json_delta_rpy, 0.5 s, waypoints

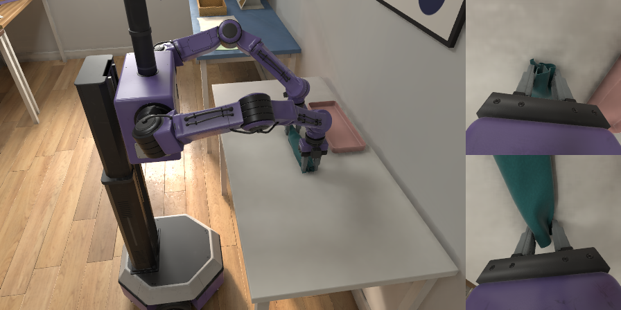R 597 -116 13, 0 0 -100, 100 -2 0, 35. L 591 117 14, -1 0 -100, 100 -3 -1, 36. Base. Camera 193 -1050 893, 9 76 -64, 99 -13 -1

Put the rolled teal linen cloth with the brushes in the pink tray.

{"right": {"position": {"x": 3.2, "y": -0.4, "z": -1.2}, "rotation": {"roll": 0.0, "pitch": -0.2, "yaw": 0.0}, "grip": 0.21}, "left": {"position": {"x": 4.7, "y": 0.3, "z": -2.1}, "rotation": {"roll": 0.1, "pitch": -0.4, "yaw": -0.1}, "grip": 0.18}, "base": {"forward": -0.4, "left": 0.0, "turn_left": 0.0}}
